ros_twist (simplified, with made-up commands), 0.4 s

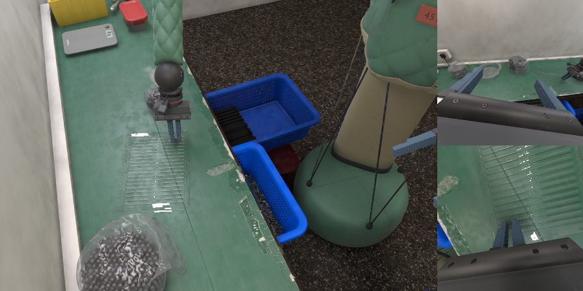R 501 -639 743, 34 18 -92, 47 -89 0, 10. L 675 -34 1134, 58 -76 -30, -82 -54 -20, 110. Camera 1107 -196 1614, -57 -27 -78, -42 91 -1

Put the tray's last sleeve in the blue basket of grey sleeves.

right_twist: {linear: {x: 0.003, y: 0.052, z: 0.108}, angular: {x: 0.01, y: 0.03, z: -0.43}}
right_gripper: {position: 0.007}
left_twist: {linear: {x: 0.000, y: 0.002, z: 0.000}, angular: {x: 0.00, y: 0.00, z: 0.00}}
left_gripper: {position: 0.110}
